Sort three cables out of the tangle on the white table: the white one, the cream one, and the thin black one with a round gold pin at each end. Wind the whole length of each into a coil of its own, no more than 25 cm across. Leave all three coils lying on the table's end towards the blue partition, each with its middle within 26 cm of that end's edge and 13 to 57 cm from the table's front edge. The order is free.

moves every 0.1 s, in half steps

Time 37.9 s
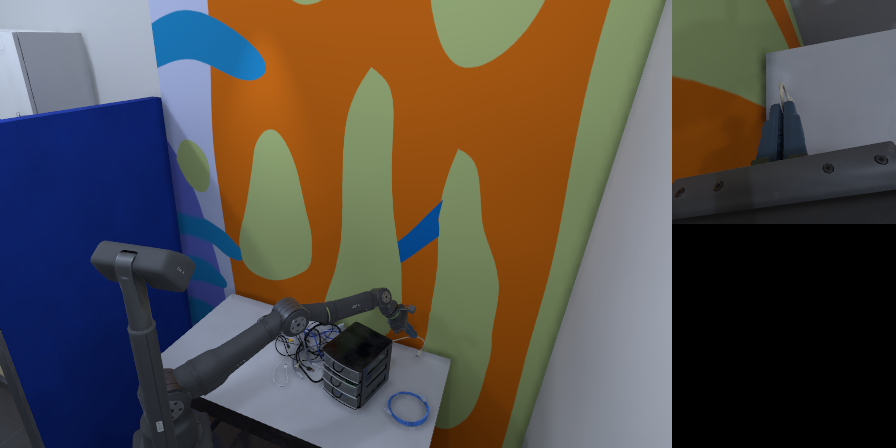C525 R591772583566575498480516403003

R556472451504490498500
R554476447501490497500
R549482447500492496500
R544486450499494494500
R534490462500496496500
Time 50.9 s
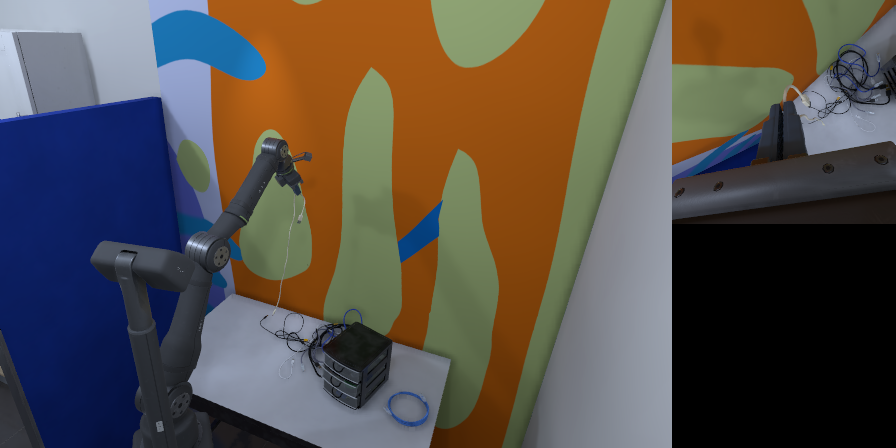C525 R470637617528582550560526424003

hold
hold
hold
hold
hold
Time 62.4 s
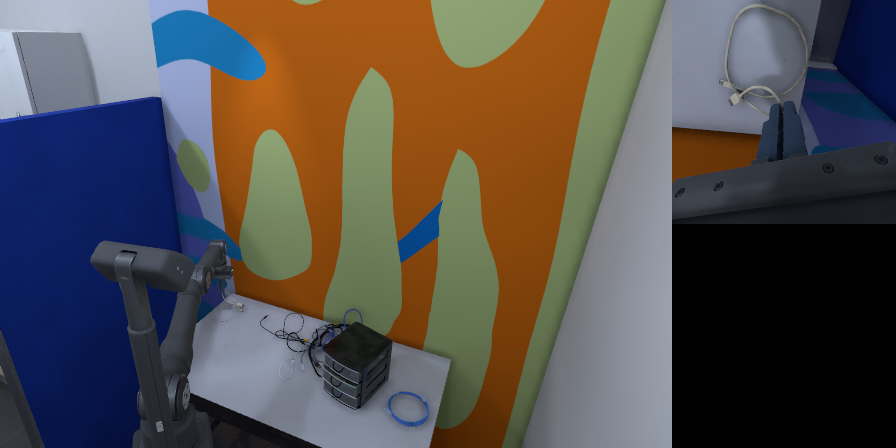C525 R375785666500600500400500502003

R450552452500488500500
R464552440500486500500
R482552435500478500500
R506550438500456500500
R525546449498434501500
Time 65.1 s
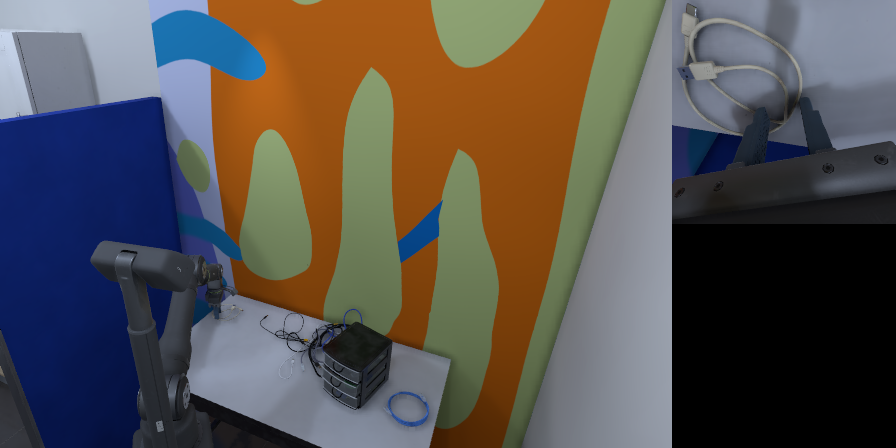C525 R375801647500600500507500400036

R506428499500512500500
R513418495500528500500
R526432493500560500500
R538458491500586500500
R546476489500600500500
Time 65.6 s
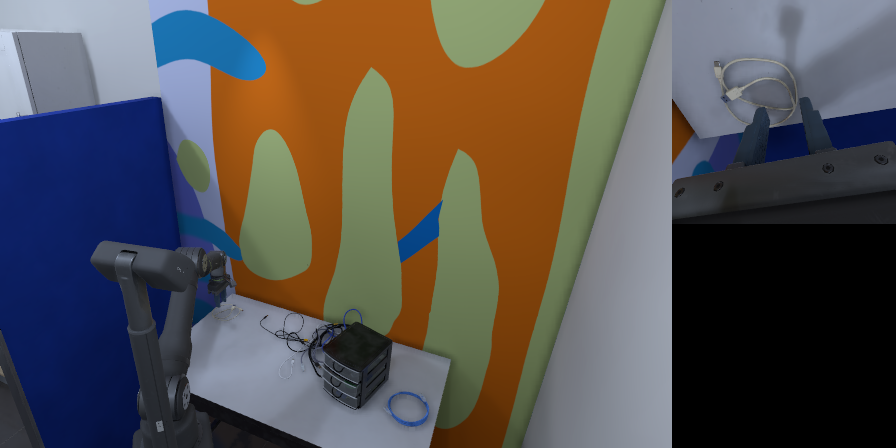C525 R381785646500600500466500406036

R545484488500602500500
R545488488500602500500
R545486490500600500500
R546486489498600501500
R545486488498602501500
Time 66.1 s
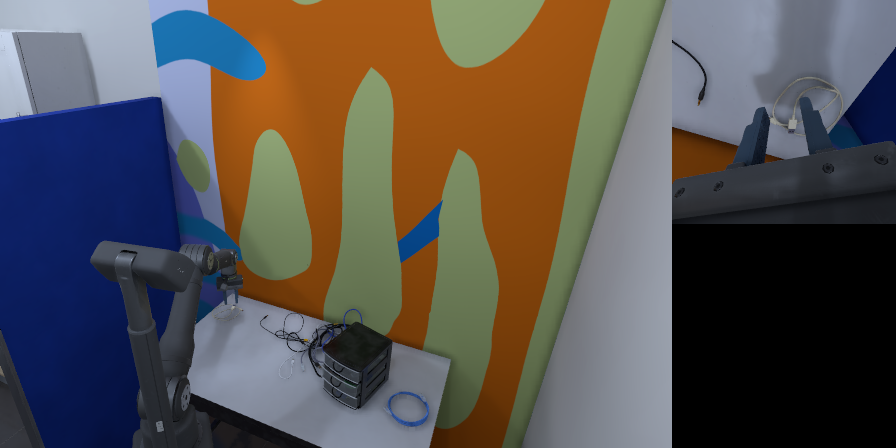C525 R393781642500600500403500474036

R545488488500600500500
R545488488500602500500
R545488490500600500500
R545486490499602498500
R546486489499602498500
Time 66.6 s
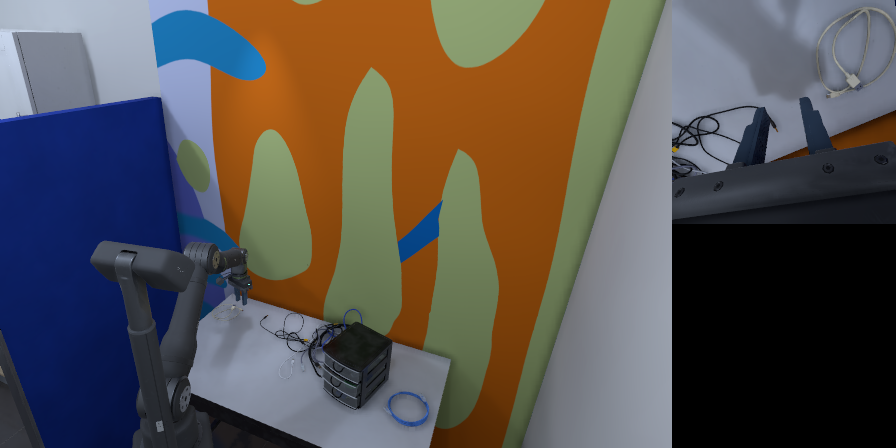C525 R406777639500600500429500570036

R545486488500602500500
R545486488500602500500
R546486489500604500500
R545488490500600500500
R548488489500602500500
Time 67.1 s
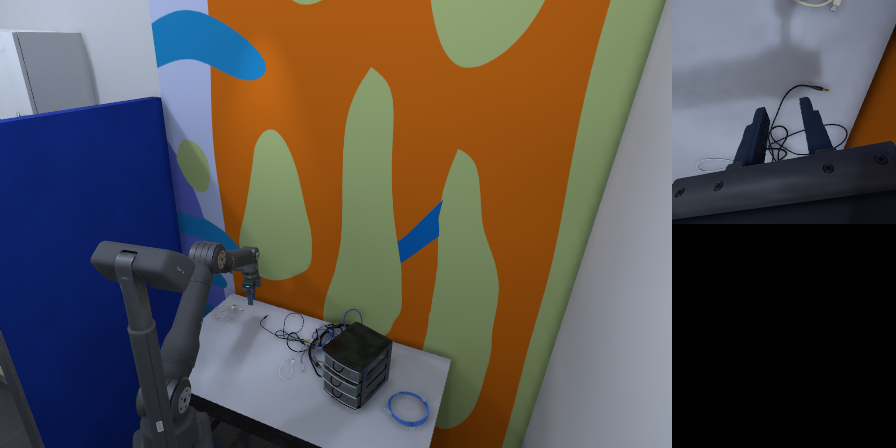C525 R419774636500600500517500599036

R545494488500602500500
R542506490500596500500
R530540493500572500500
R521570496500544500500
R508572498500520500500
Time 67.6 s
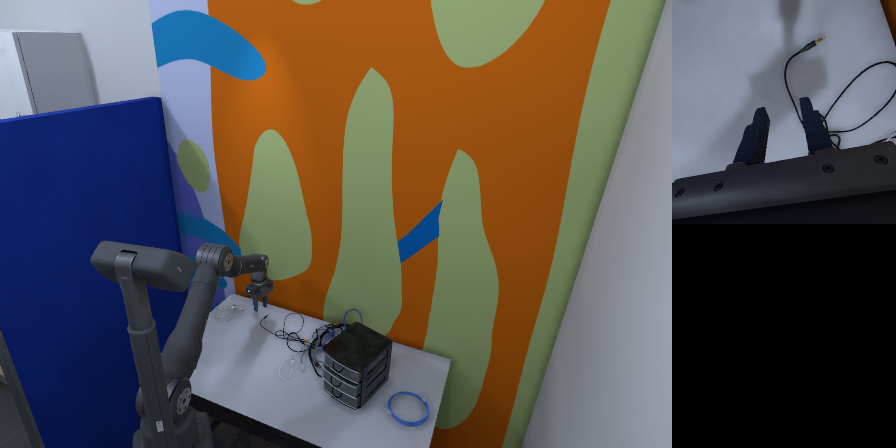C525 R427783633499600500574501567036

R504554498
R500530500
hold
R500500500
hold
R500504500500502500486
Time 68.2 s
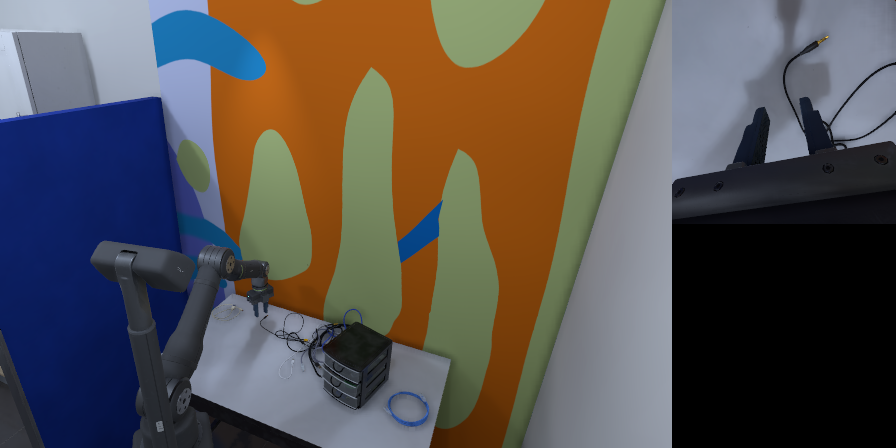C525 R428789633500600500575500567036

R500522500
R502542499500504500500
R504554498500506500500
R503554501
R501546502
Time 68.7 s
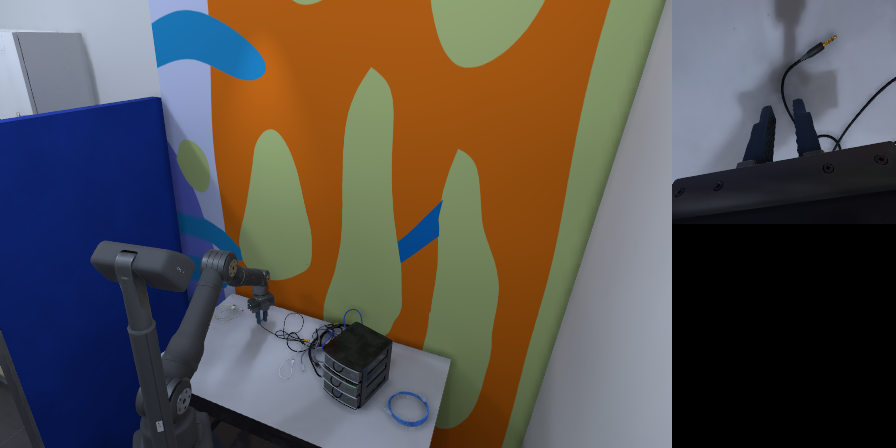C525 R428801633500600500577500564022

R500534500
R500526500
R500524500
R500514500
hold
hold
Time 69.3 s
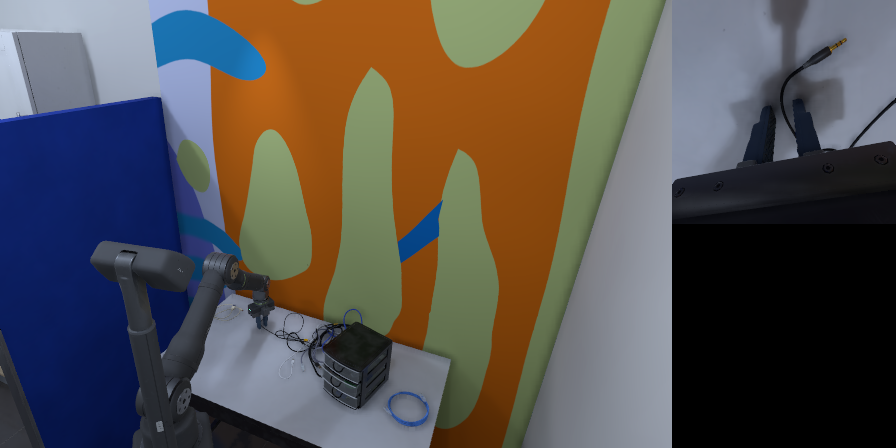C525 R428806633500600500577500564022

R500502500500500500496
R500500500
hold
R500500500500500500496
hold
R500500500500500500496
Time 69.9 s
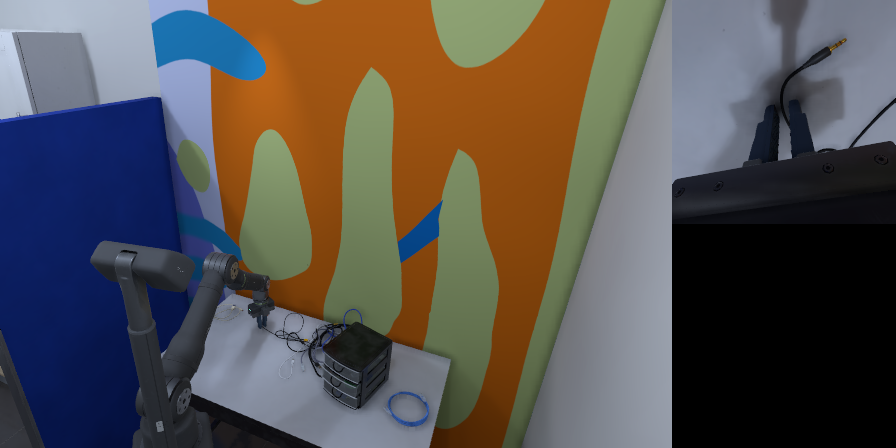C525 R428806633500600500577500564014

hold
R500500500500500500497
hold
R500500500500500500497
hold
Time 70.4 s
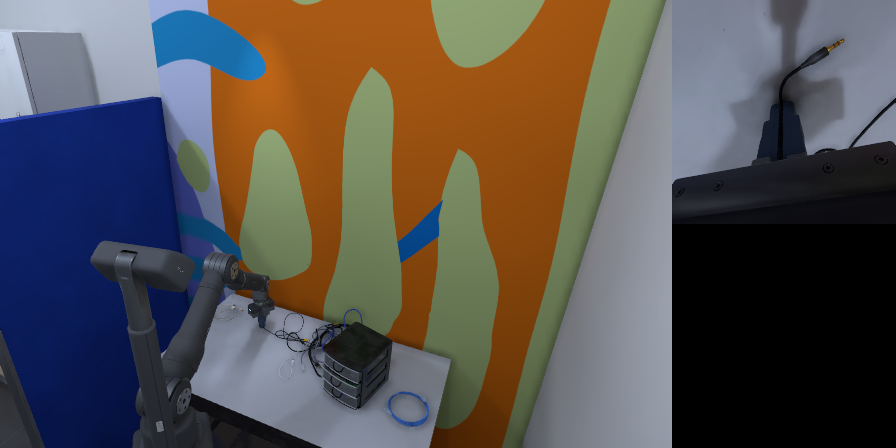C525 R428806633500600500577500564002

R501496497
R506480495500502500500
R512458489500504500500
R520432483500504500505
R529408478500506500500
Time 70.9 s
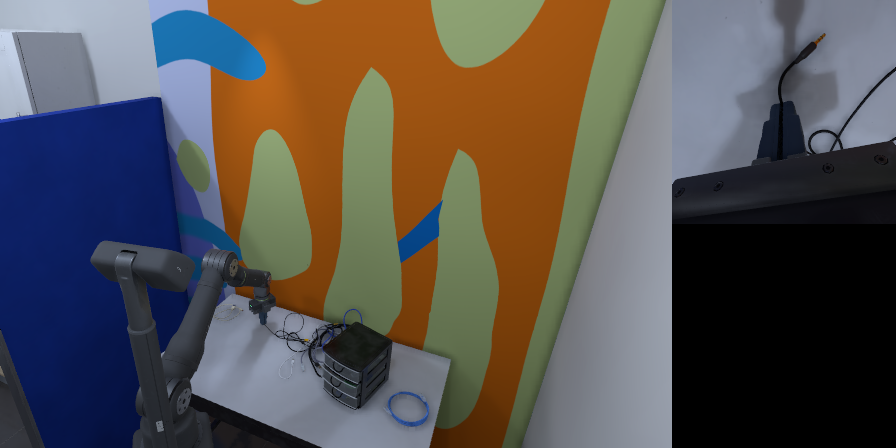C525 R431797631500600501578500562002

R537390476500506500500
R546372476502508499505
R552368475510508497500
R553366477521508493500
R554364479528510490500
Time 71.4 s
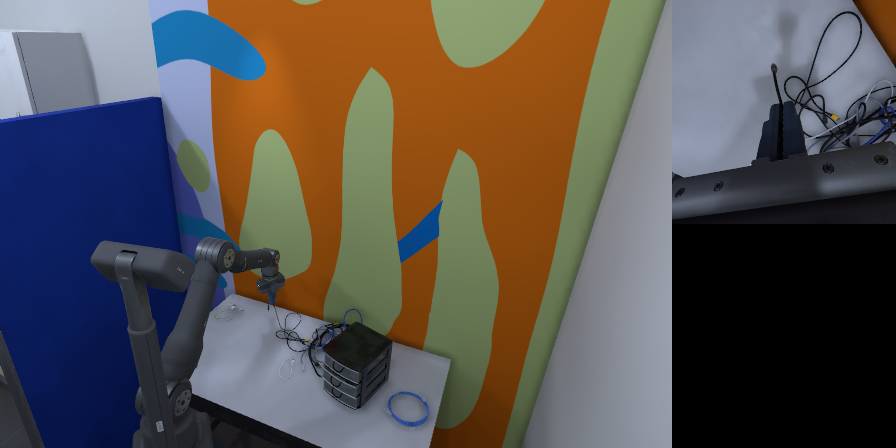C525 R443764624503600509582493556003

R552366480532510488500
R551366480536508486500
R551362480535508484500
R543362482535508484500
R537358485536506483500
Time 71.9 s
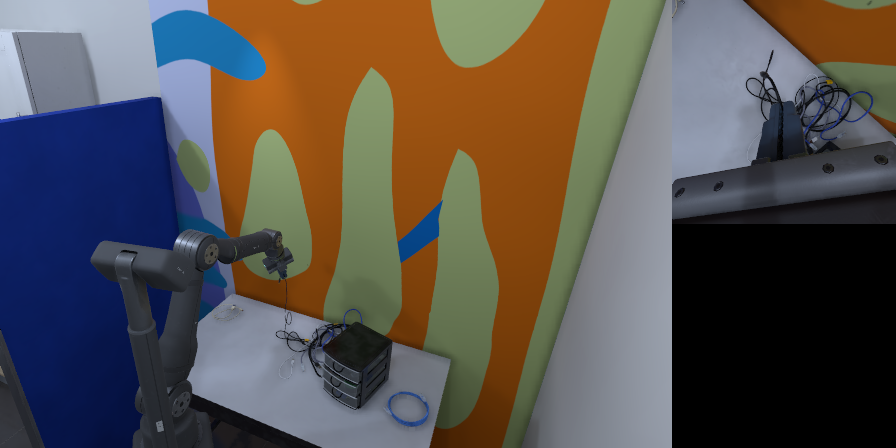C525 R457726619517590539584465543003

R535354484536506482500
R533354485536506482500
R531352486536506482500
R531352486534506482500
R531350486534506482500
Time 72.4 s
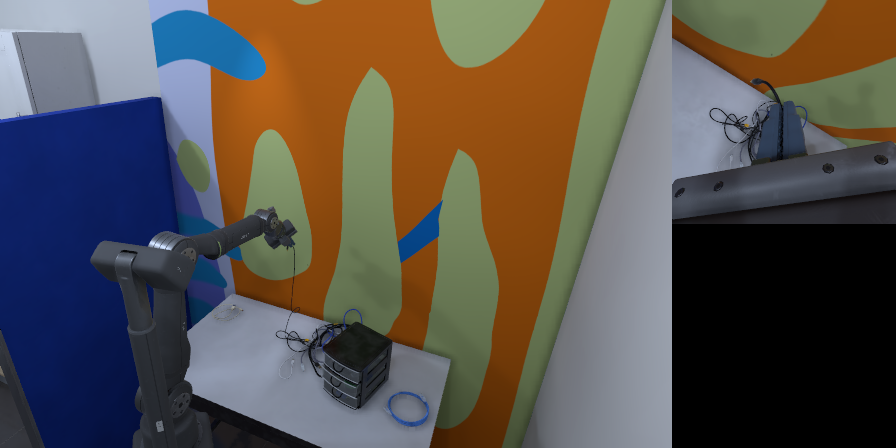C525 R465686614534568565577440522003

R529354487536504482500
R526350484536504479500
R521346484535504480500
R511350483526504484500
R505354484518502491500
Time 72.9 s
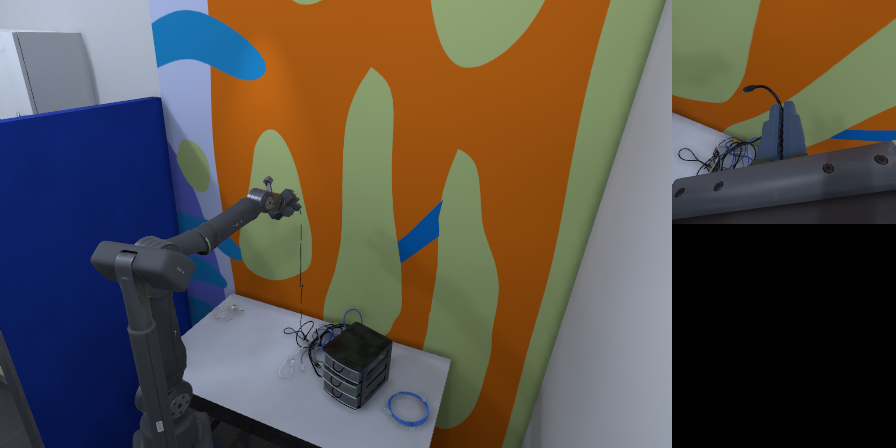C525 R471649611546541579567425501003

R502354483511502494500
R501362484
R499376485
R500392487
R500420491502502499500
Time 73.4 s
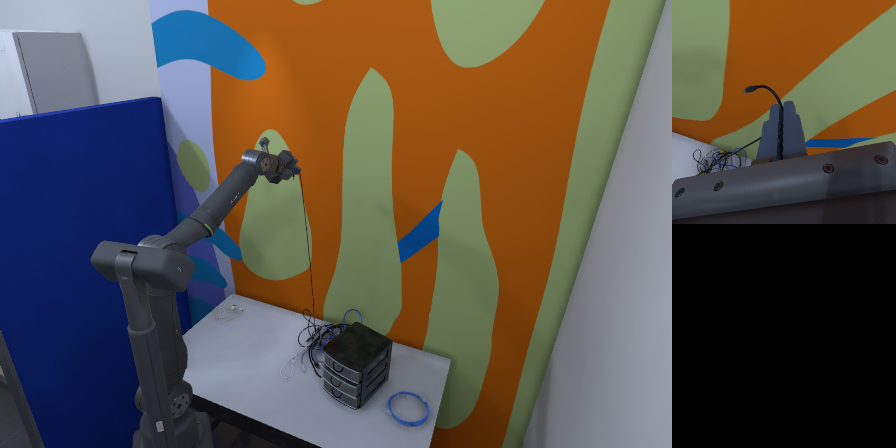C525 R471612606548535581564423495003

R501442493
R501470497
R500490500
hold
hold
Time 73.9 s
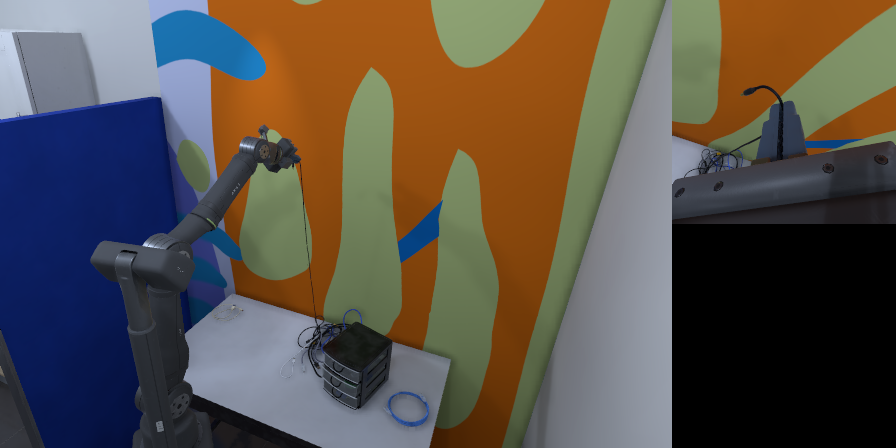C525 R471602605549534580564423494003

hold
hold
hold
hold
hold
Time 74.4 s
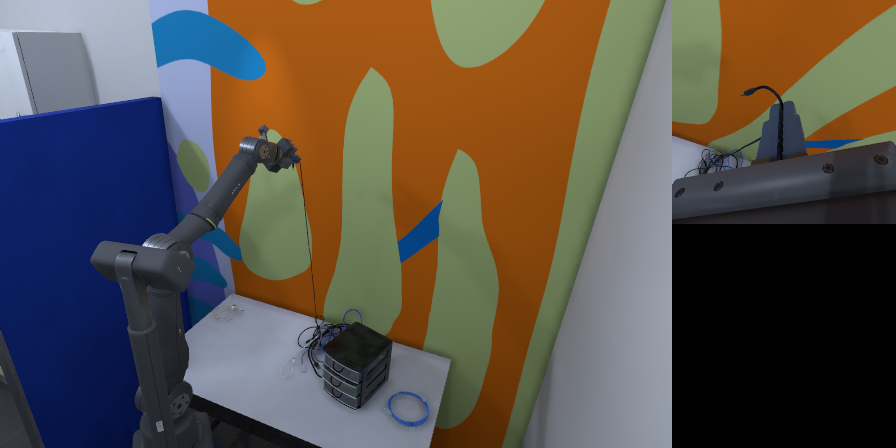C525 R471602605549534580564423494003

hold
hold
hold
hold
hold
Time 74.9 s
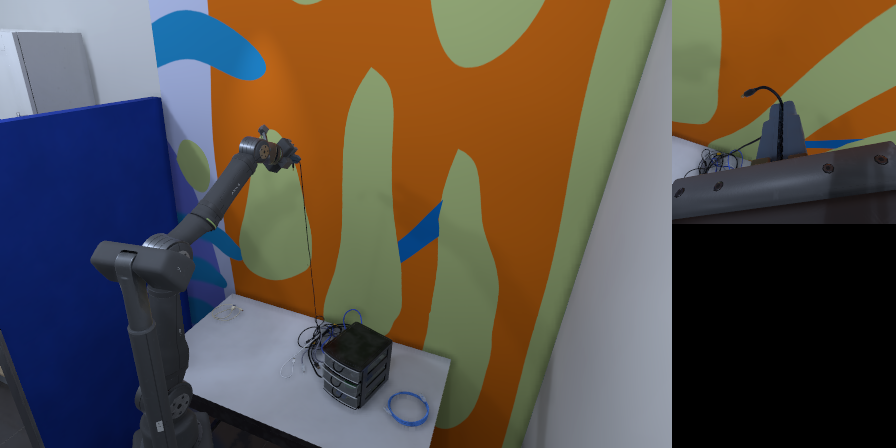C525 R471602605549534580564423494003

hold
hold
R496480497498500501500
R492456493497498499500
R488432490505498493500
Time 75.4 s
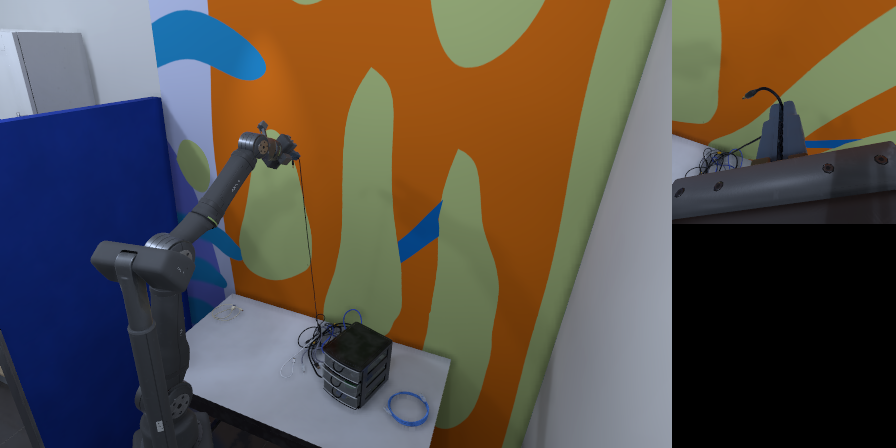C525 R471597604548535580564423495003

R486410487518498486500
R480386483529498478500
R476374481536498474500
R472366476540496473500
R473370474539496471500
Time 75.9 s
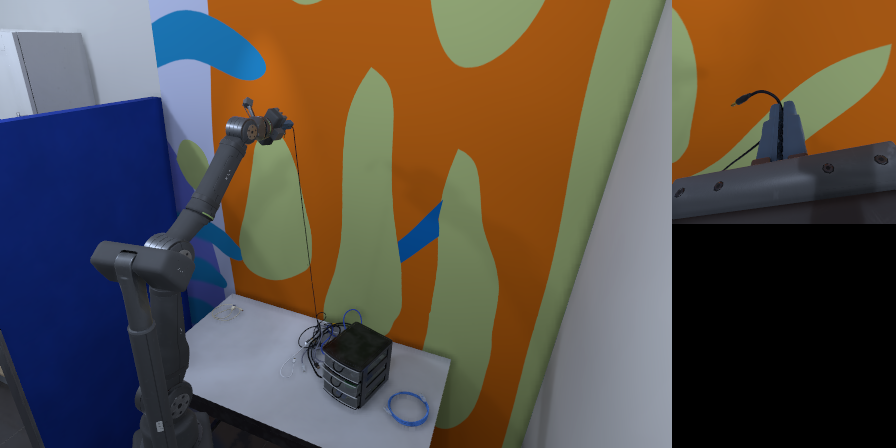C525 R465567600550504586548416476003

R465370462542498469500
R458376454542500469500
R451378444542498469500
R448386444541498470500
R444386436541500470500
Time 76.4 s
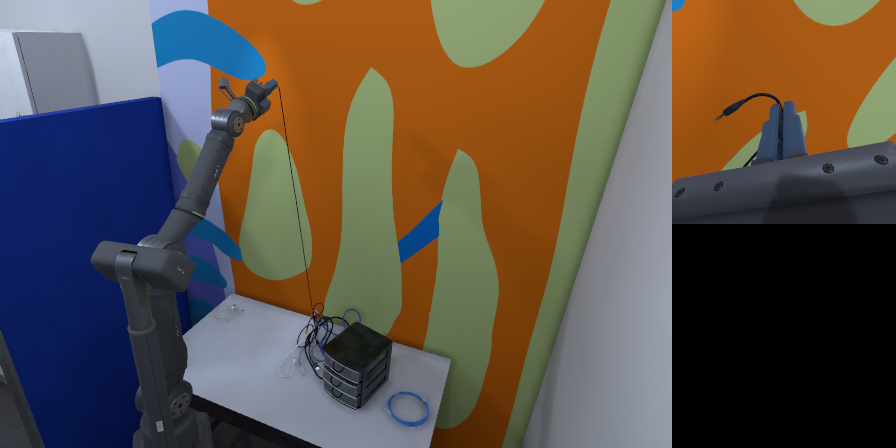C525 R453534587543459580525420445003

R445390438540500473500
R451400444537498476500
R458414454532500479500
R468434465525500483500
R477452474520500487500
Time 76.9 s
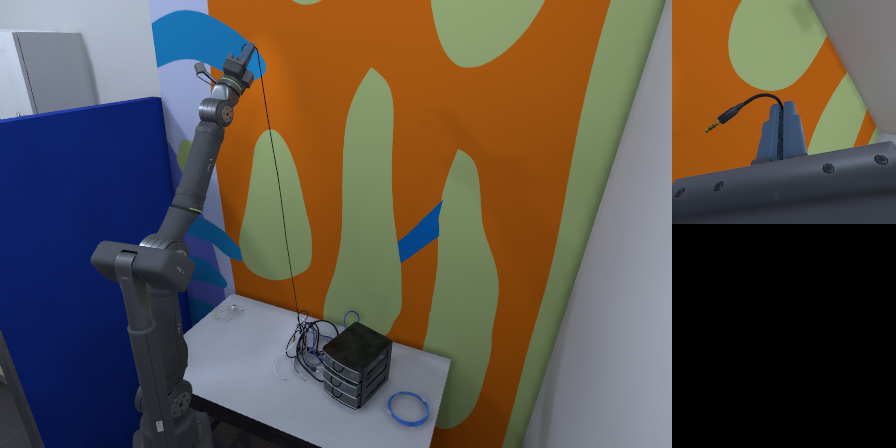C525 R441509573531428562509437423003

R490476485
R496496497504500498500
hold
hold
hold
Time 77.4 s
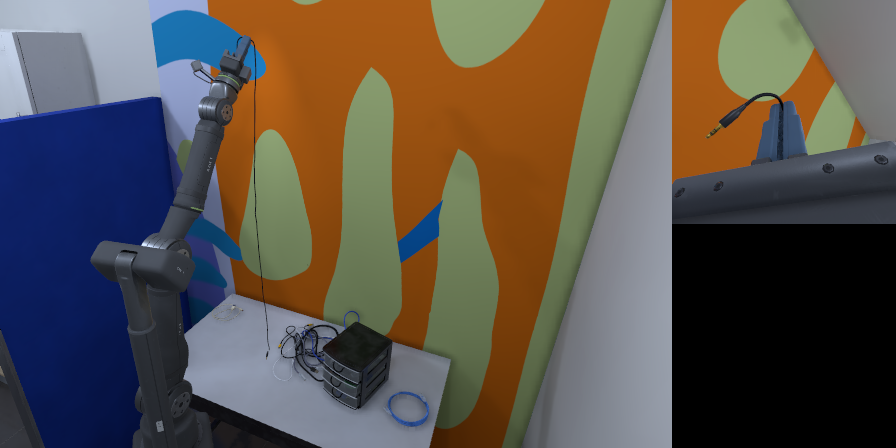C525 R439506571529424559507441420003

hold
hold
hold
hold
hold
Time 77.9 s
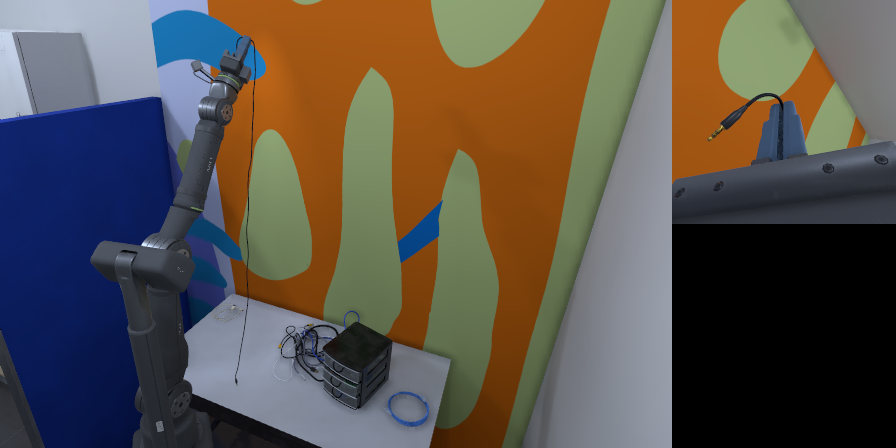C525 R439506571529424559508441420003

hold
hold
hold
hold
hold
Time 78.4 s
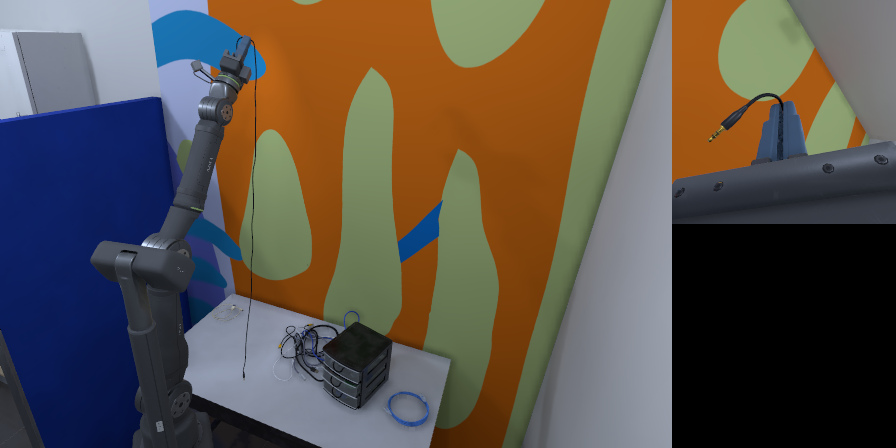C525 R439506571529424559508441420003

hold
hold
hold
hold
hold
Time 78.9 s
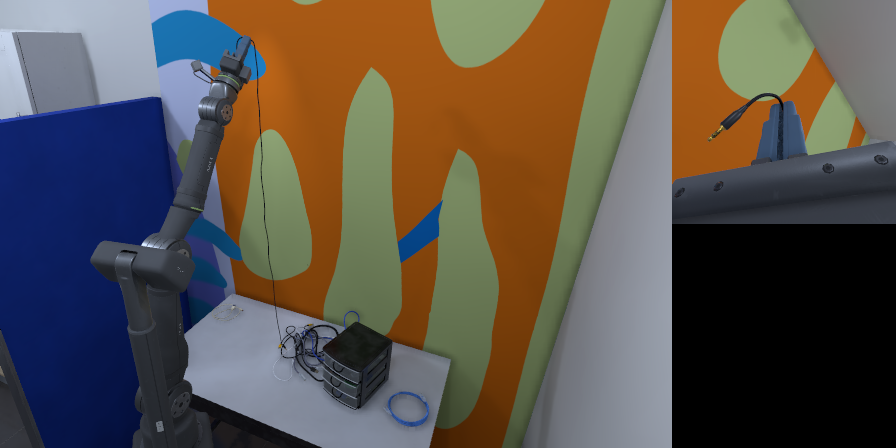C525 R439506571529424559508441420003

hold
hold
hold
hold
hold
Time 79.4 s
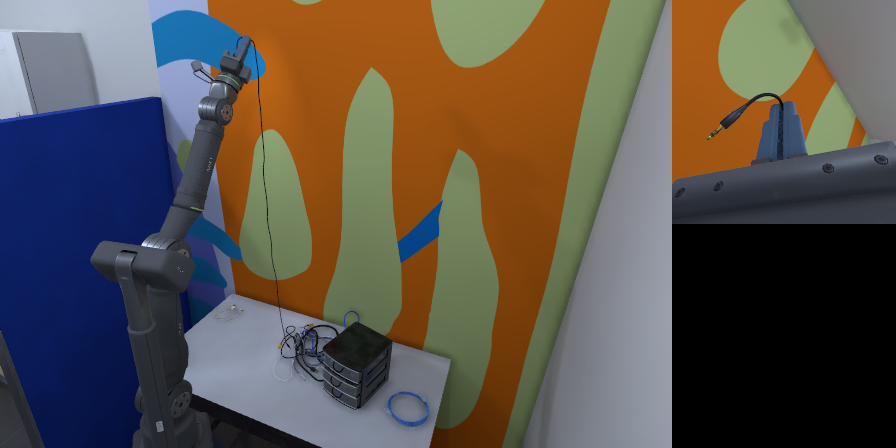C525 R439506571529424559508441420003

hold
hold
hold
hold
hold
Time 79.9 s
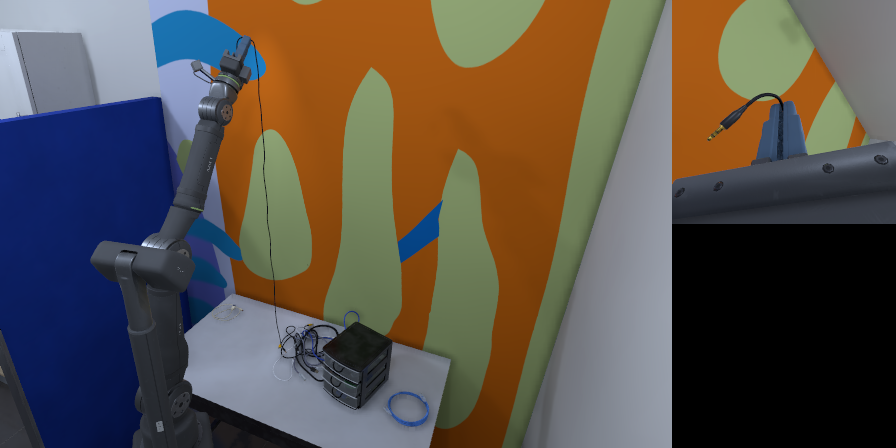C525 R439506571529424559508441420003

hold
hold
hold
hold
hold
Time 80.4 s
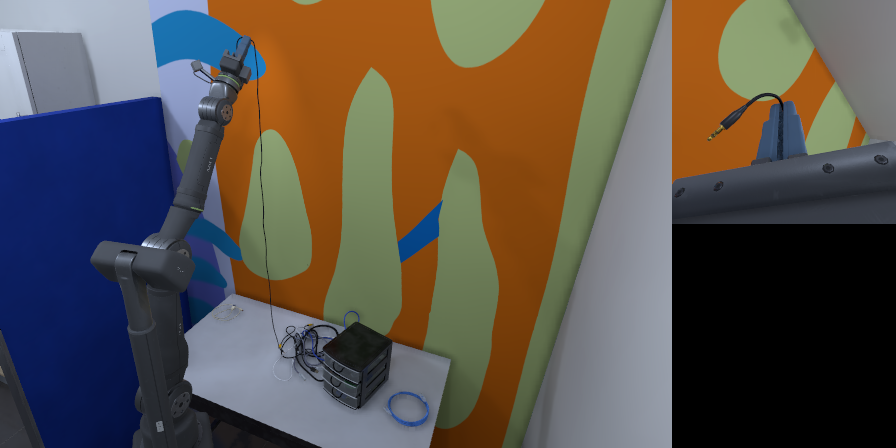C525 R439506571529424559508441420003

hold
hold
hold
hold
hold
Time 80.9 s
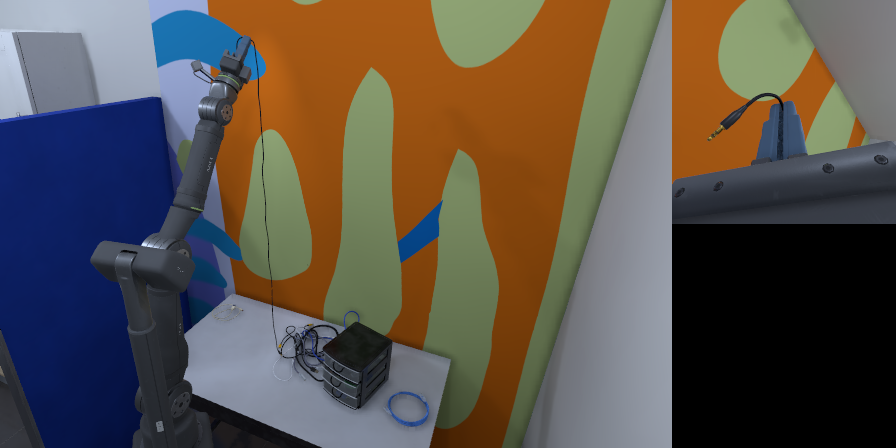C525 R439506571529424559508441420003

hold
hold
hold
hold
hold
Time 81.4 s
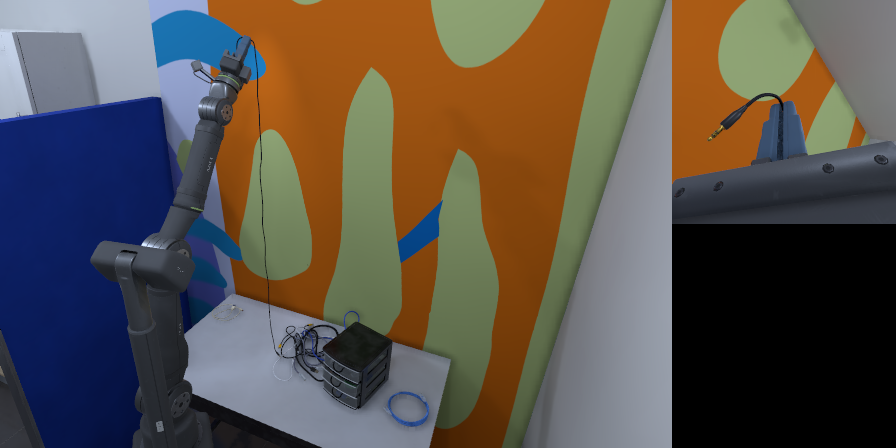C525 R439506571529424559508441420003

hold
hold
hold
hold
hold
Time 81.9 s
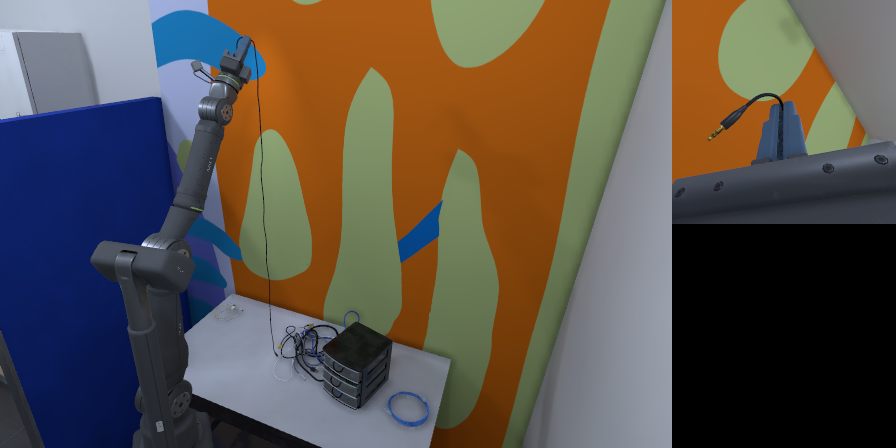C525 R439506571529424559508441420003

hold
hold
hold
hold
hold
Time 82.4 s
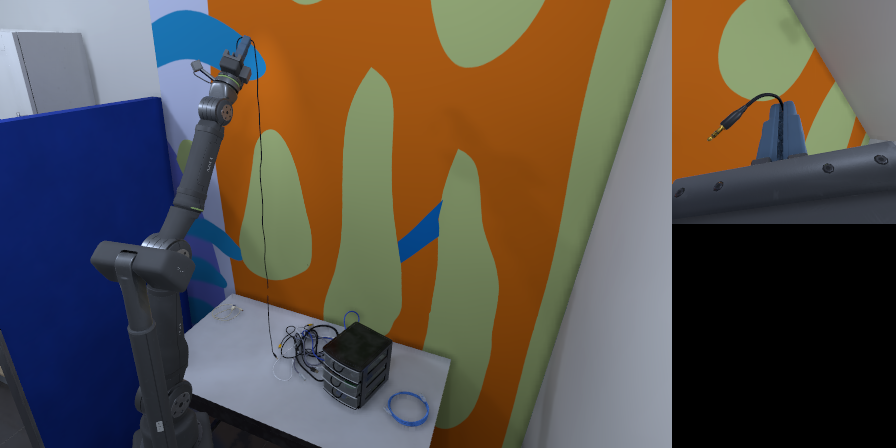C525 R439506571529424559508441420003

hold
hold
hold
hold
hold
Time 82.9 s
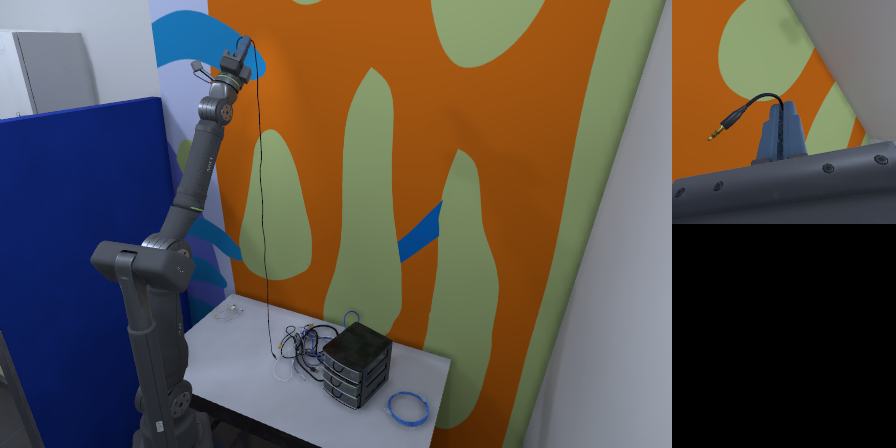C525 R439506571529424559508441420003

hold
hold
hold
hold
hold
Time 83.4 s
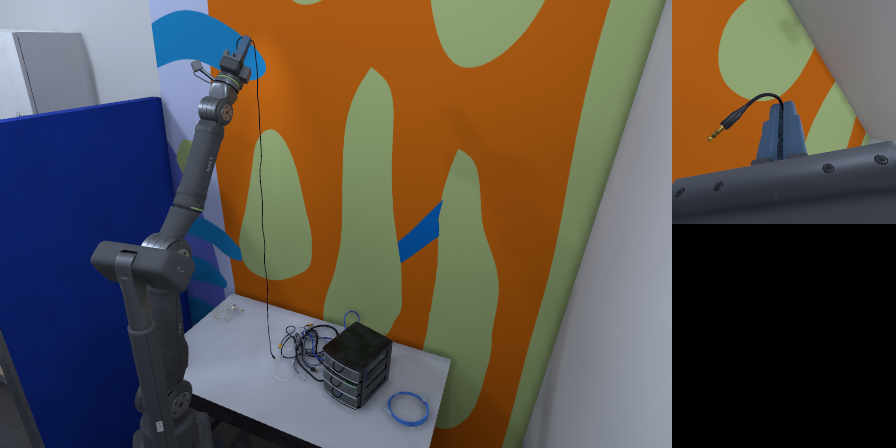C525 R439506571529424559508441420003

hold
hold
hold
hold
hold
